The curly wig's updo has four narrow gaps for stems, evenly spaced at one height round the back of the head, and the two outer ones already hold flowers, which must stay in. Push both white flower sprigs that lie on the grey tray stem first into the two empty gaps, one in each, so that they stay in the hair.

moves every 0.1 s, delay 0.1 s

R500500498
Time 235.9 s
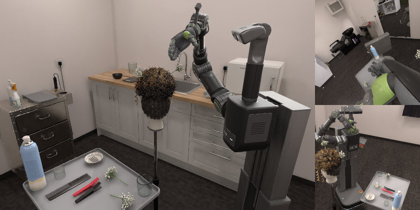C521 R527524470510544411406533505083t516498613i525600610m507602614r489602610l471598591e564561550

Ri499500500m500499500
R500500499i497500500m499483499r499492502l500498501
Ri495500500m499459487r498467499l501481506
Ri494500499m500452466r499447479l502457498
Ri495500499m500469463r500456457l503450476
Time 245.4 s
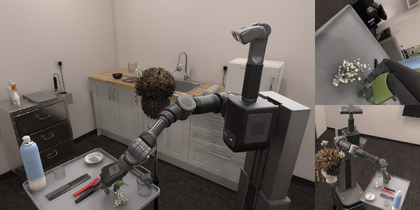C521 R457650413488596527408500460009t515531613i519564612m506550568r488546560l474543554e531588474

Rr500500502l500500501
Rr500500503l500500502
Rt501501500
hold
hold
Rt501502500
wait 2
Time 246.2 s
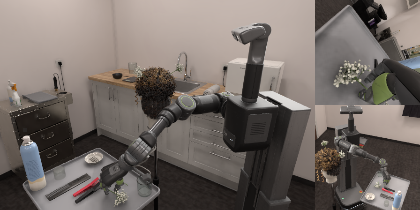C521 R457649413488596527408500460010t516532613i519566613m506550570r488546564l474544558e531588474

hold
hold
hold
hold
Rt501500501
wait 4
Rt501499500
hold
Rt500499499
Rt500498499
hold
hold
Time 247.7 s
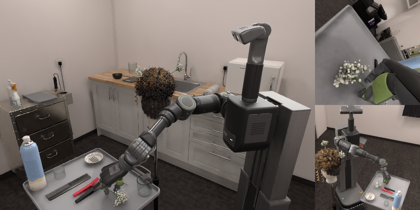C521 R457649413488596527408500460010t516532613i519566613m506550570r488546564l474544558e531588474

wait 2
R501495500
R501488500t501499501
R504480497500496500500t500500501
R511474492500489500500
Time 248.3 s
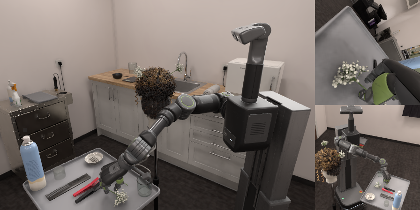C521 R457647413488596527408500460011t516530613i519566613m506550570r488546564l474544558e531587475

R515474489500484500500
R516478489499482500500t500501500
R512485492499485500500
R505493497500493500500
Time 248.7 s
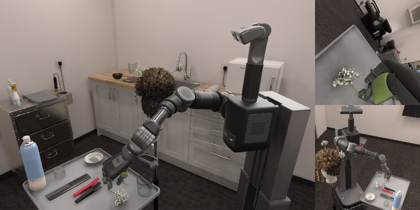C521 R462638409483596524419500442011t516531614i519566613m506550570r488546564l474544558e530579481

hold
hold
hold
hold
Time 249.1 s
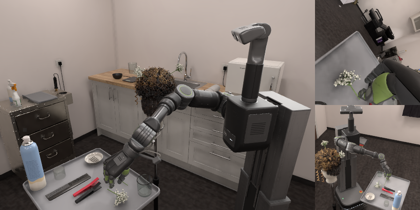C521 R463636408481596523423500437011t517531614i519567613m506550570r488546564l474544558e530578482

hold
R502500500
hold
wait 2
R498503504497497500500
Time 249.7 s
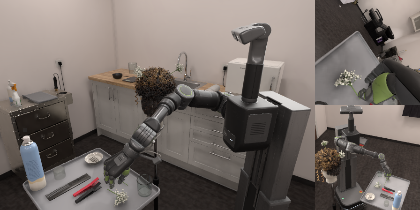C521 R464636408481596523423500437011t517531614i519567613m506550570r488546564l474544558e530578482

R495507507494495500500
R495514507493494499500
R497520504493494499500
R500521500495496499500
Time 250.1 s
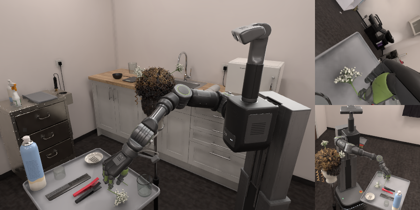C521 R462640410481597515426496432011t517531614i519567613m506550570r488546564l474544558e528580488

R502519497t500502500i500501500
R503515496
R503512496i500501500
R502506498
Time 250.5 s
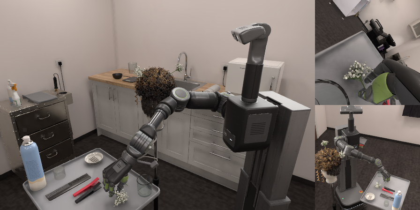C521 R462648410481598510429494430009t517533614i519565613m506550570r488546564l474544558e527584488

hold
R501503500
Rt501506500i501494499
hold
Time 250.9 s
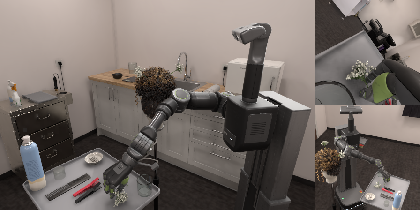C521 R462649409481598510429493430007t516534613i519564613m506550570r488546564l474544558e527585488

Rt501506500i501495499
Rt501507500i501496499
Rt501507499i500497499
Rt501508499
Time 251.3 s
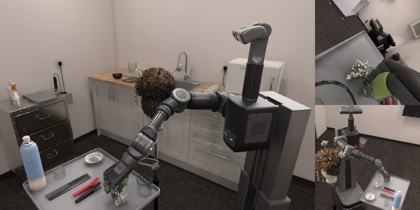C521 R462649409481598510429493430000t515538614i520558611m506550570r488546564l474544558e527585488

R500500500i500501500
R500494500t502510497i501497499m500500499r500500499l500500499
R499482501t502514495i501491497m500500497r500500497l500500498
R499469504t502510497i501492498
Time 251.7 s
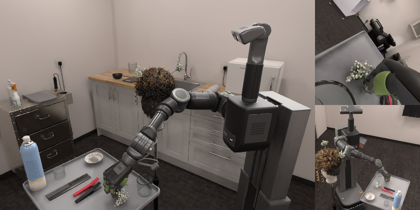C521 R462649409481598510429494430000t516544613i520557611m506550570r488546564l474544558e527585488

R498462507t501505499i500496499m500500497l501500498
R498463507m500500497r500500498l501500498
R498474506t502507498i500498499r500500498
R499488502t503509497i501495498m500500497r500500498l500500498
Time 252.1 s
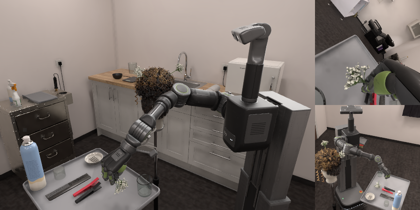C521 R461635412481598510429493430000t515545613i520556611m506550566r488546561l475544556e527579491

R500497500r500500498
hold
Rt502511497r500501498l500500499
hold
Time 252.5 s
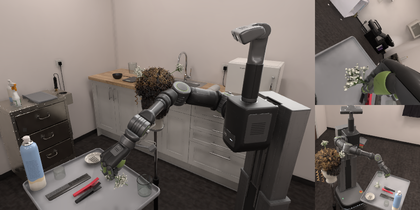C521 R460632412481598510429493430000t515544613i521555610m506550564r488546558l475544554e527578492

R503497500
R507489501499503501500
R514478502498506501500
R524466504497509501500
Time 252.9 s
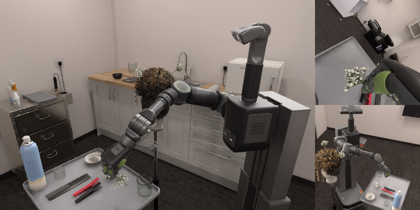C521 R461630412481598510428493431000t515544613i521555610m506550564r488547557l475544553e528576493

R531459505496511502500t504512496l500501500
R535457506496512502500t504513495i501495498m500500499l500501499
R535458507496512502500t504515495i501494498r500501499
R535460508496512502500t504516494i501492497m500500498
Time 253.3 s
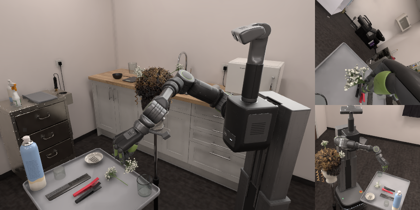C521 R473614414479598507419487444000t515544613i521555610m506550563r488547557l475545553e532564499

R537459509496513503500t504517494i501491497r500500499l500500499
R537460511496513503500t505517493i502490496r500500499
R537460512496513502500i502490496
R537462515496513502500l500501499
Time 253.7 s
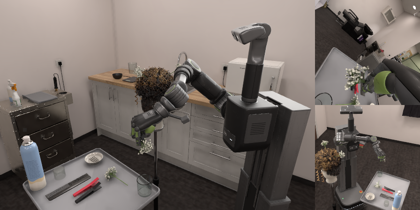C521 R488597419476597504410479461000t515546613i521555611m506550562r488548556l474545551e540552505

R537463517496512502500i500488495
R535464520495511501500
R534465524495511500500
R532466529494511500500
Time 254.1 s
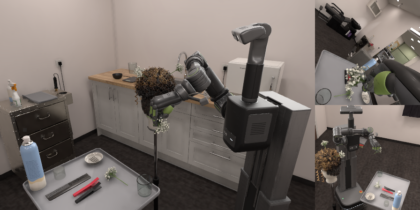C521 R503581426473596501406474479000t515547612i522555611m506550561r488548555l474546551e549545511

R530467533494510500500
R526469537493508499500
R522472541491506499500e506512537
R515475546489506499500e503520542
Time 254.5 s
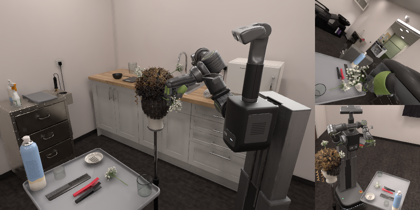C521 R515567440472596495404472495000t515547612i521555611m506550561r488548555l474546551e558542522

R507479549489505500500
R501483551488505500500
R496487552487505501500
R490491552488505501500e509539537
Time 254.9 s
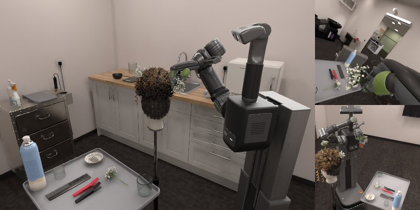C521 R519558461471594480404472508000t515547612i521555611m506550561r488548555l474546551e561552541

R485494551488506501500e506541530
R481498550490508500500t506515494
R479499548491510499500
R478498547493512497500
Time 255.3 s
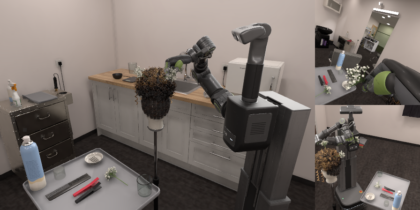C521 R513555483467588466406473521000t516547612i521555611m506550561r488548555l474546551e565569555

R478497545495512496500
R482497535497510496500
R487497524498508496500
R493498510500505498500
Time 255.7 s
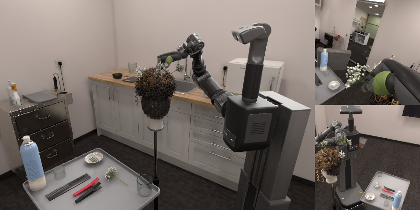C521 R504554502466587464410481538000t516546612i521555611m506550561r488548555l474546551e567576559

R498499501t504511496i500492497
Rt504507498i500495499
Rm500500501l500499501
Rt504509497r500500501
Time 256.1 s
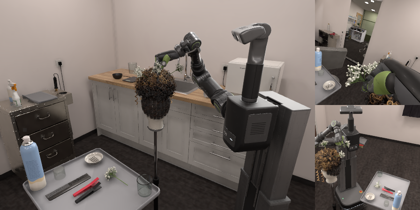C521 R502554505466588465411483542000t516545613i520556611m506550561r488548555l474546551e567576558

Rt503511497i500496499
R500499498
R500499497
Rt501508497i501495498m500500501l500500501
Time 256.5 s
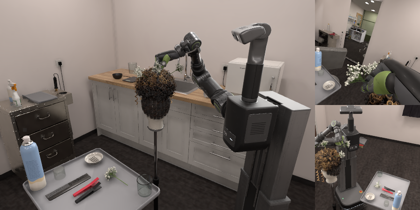C521 R502554505466587465411482542000t517545613i520556611m506550562r488548556l474545551e567576558

R500500498
Rt501508497
hold
R501500499498499501500
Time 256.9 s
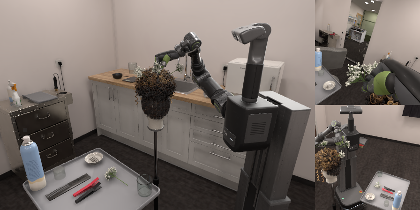C521 R502554505466587465411482542000t516546612i521556611m506550563r488548556l474545552e567576558

R501501500496498502500
R502502502494496502500
R502503502494496502500
R502503502494496503500
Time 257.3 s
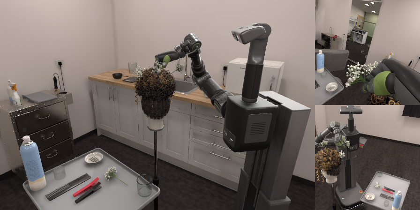C521 R502554505466585460410483540000t515546612i521556611m506550563r488548556l474545552e568579560

R502503501494496503500
R502503502495497502500
R501504504497498501500
R499505506
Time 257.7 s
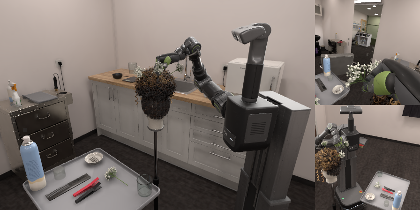C521 R503556506465580451409483537000t515546612i521556611m506550563r488548556l474545552e571585562

R499506507
R499506507504500499500
R499506507511501498500
R499506506517502498500
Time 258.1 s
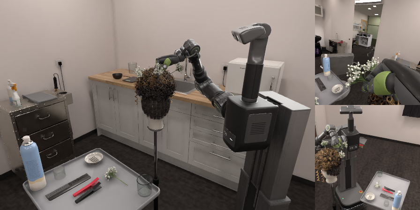C521 R503558510466580451408482536000t515546612i521556611m506550563r488548556l474545552e573588563

R499507506519502498500
R499507507519501498500
R499506507519501498500
R500506506516501498500
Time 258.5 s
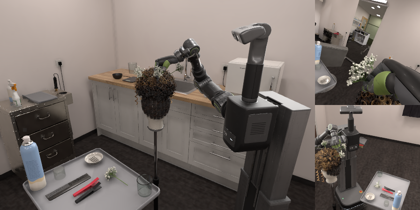C521 R502562514467591474409476532000t515546612i521556611m506550563r488548556l474545552e571585562

R500505505509501498500
R500504503
Rt501508497
R499501502t501509497i501493498m500500499
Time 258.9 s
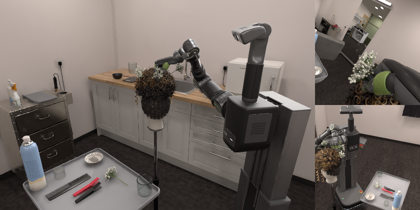C521 R502564516469594489408473530000t516546612i521556611m506550563r488548556l474545552e570584561

Rt501511496i501491497r500500499l500500499
Rt501513495i501490496
R500500500t501515494i501488496m500500499l500501499
R500499499t502516494i502489496
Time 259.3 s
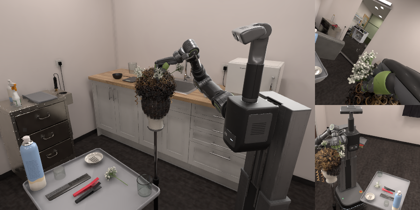C521 R502564516469594488408473530000t517546613i520555611m506550562r488548556l474545552e570584561

R500498499t501508497i501494498
R500498499t501500500i500499500m500500501l500499500
R501498499500500501500t501499500i500501500
Rt501499500i500502501
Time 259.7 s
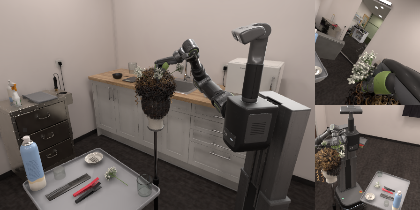C521 R502564516469594488408474530000t516544613i520556611m506550562r488548555l474546551e570583561

Rt501499500
Rt500499500i499503501
Rt500492500i498509502m500500503r500499503l500500501
Rt500491500i498510502m500500505l500499504
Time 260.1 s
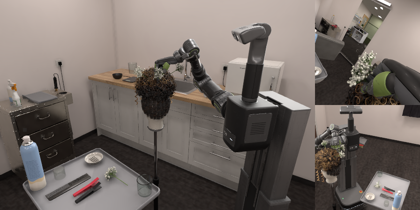C521 R502564516468594489408473530000t517542613i520558611m506550563r488548555l474545551e570583561

Rt500492500m500500505r500498504l500500504
Rt500495500m500500505r500500505l500500504
Ri500502500r500500505l501500503
hold
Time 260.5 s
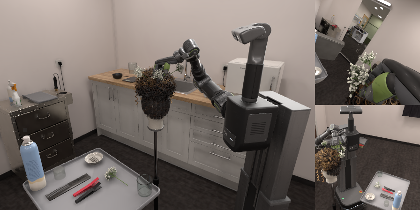C521 R502564516468594488408473530008t517534613i518567613m506550568r488546560l473544555e570583561

Rm500500501l500500502
Rl500500501
hold
hold
R504495503t500498500i500502500
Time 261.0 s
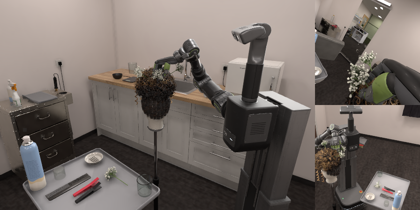C521 R502564516468594488408473530010t517533613i519568613m506550570r488547563l474544558e570583561

R507489509
R509483515i500501500
R511478515i499504501
R511472496498499504500i499502500
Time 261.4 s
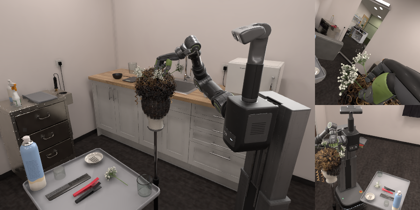C521 R505558521468594488408473530012t516531613i519570613m506550571r488547563l474544558e571583561

R510468473496498509500
R509467458496498511500
R509469452496499511500
R507473450497500510500
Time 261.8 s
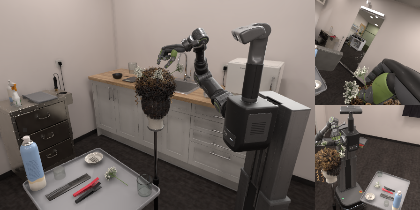C521 R509545510457589483412463530013t516531613i518571613m506550571r488547563l474544558e569576559

R505477449499501510500t500502499i500502500e488470481
R502482445500502510500t500507498i500498500m500500499r500500499l500500499
R498489443501503510500t499500500i500500501m500500501r500499500l500499500
R494494442502505512500t500498501m500500501l500500501
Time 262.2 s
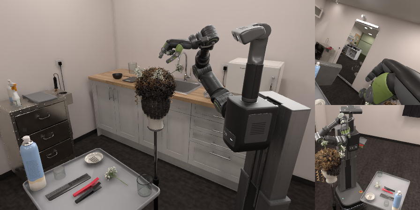C521 R510536488444581483419451532010t516534612i518571613m506550570r488547563l474544558e564562551

R491499443503505513500i500499500r500500501l500500501
R487504444503505515500t500502500i500497500m500500499
R484508446502504517500t500499500i500499500
R482512449502502519500t500499500e484486463
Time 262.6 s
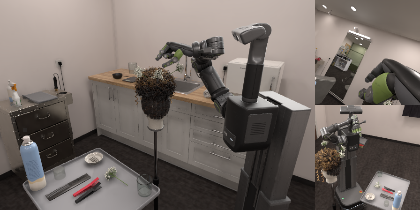C521 R505536464428569491433434536010t516533613i518569613m506550571r488546564l474544558e559549536

R481514453503500519500
R481515458503497519500m500500501
R482515461503495519500
R484516465504492518500
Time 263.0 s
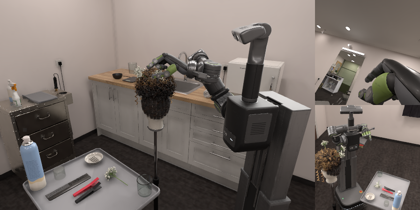C521 R497541444412546493454417532012t516531613i518569613m506550571r488546564l474544558e553544520

R484517467505490516500
R484518471506488514500
R484518474507487512500
R484520477510486510500
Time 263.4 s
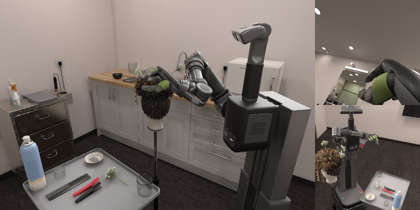C521 R489548430405526481470407520012t516531613i518569613m506550571r488546564l474544558e549545512

R483519480512485507500
R483519484513486504500
R483518488514487503500
R483517491516488501500
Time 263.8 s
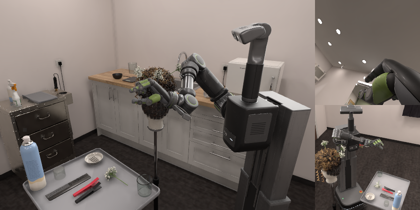C521 R482557422409522466478403497012t516531613i518569613m506550571r488546564l474544558e545548511

R483516494517489499500
R483514497517490497500e500504514
R484511500517491497500e501503513
R485509502517492496500e504501511
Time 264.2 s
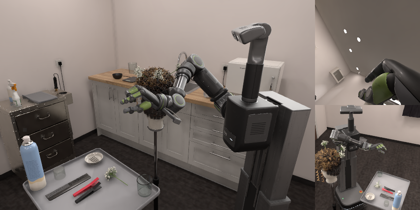C521 R474565419415533459478407470012t516531613i518569613m506550571r488546564l474544558e545550516

R486508502517492495500
R488505502516491494500
R490503503516491493500
R492502504516491492500
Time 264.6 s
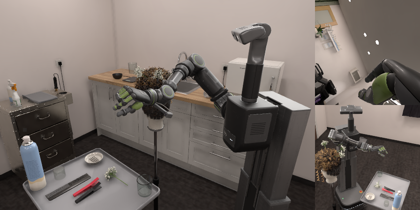C521 R468569420424550459477420445012t516531613i518569613m506550571r488546564l474544558e546549519

R494501504515491491500
R496500504515492491500
R497499504515493489500
R499497504515494488500
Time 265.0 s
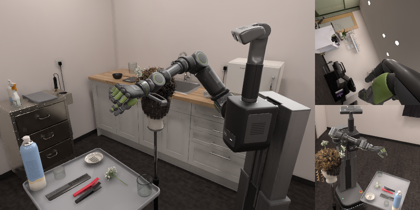C521 R465570423436568463476437426012t516531613i518569613m506550571r488546564l474544558e550546517

R501497505514495487500
R501498505514498487500
R501499506514501487500
R501499505514504487500
